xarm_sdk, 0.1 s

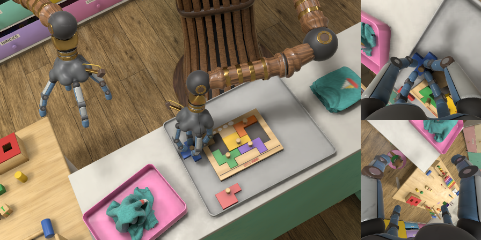R 609 -516 1098, 36 -19 -91, 33 -89 32, 195, tips 0 -110 179, 109 0 179, 0 109 179, -109 0 179. L 697 -170 841, 35 -23 -91, -93 -24 -29, 29, tips 0 24 178, 25 0 178, 0 -25 179, -25 0 179. Camera 1368 -42 2202, -50 -10 -86, 7 98 -16
right.set_servo_cartesian([609.3, -515.6, 1097.8, 160.9, -14.9, 25.7])
right.set_gripper_position(850)
right.move_thumb(0.0, -109.6, 178.9)
right.move_index(109.4, 0.0, 179.0)
right.move_middle(0.0, 109.5, 179.0)
right.move_ring(-109.4, 0.0, 179.0)
left.set_servo_cartesian([697.5, -170.5, 841.4, -162.3, -17.4, -81.1])
left.set_gripper_position(126)
left.move_thumb(0.0, 23.5, 177.8)
left.move_index(24.6, 0.4, 178.4)
left.move_middle(-0.4, -25.1, 178.8)
left.move_ring(-25.0, -0.1, 178.9)

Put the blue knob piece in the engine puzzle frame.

right.set_servo_cartesian([609.5, -515.6, 1097.8, 160.9, -14.9, 25.7])
right.move_middle(0.0, 109.4, 179.0)
left.set_servo_cartesian([698.1, -170.1, 839.8, -162.2, -17.4, -81.1])
left.set_gripper_position(131)
left.move_thumb(0.0, 25.1, 178.5)
left.move_index(23.6, 0.5, 178.4)
left.move_middle(-0.4, -23.7, 178.7)
left.move_ring(-23.5, -0.1, 178.9)
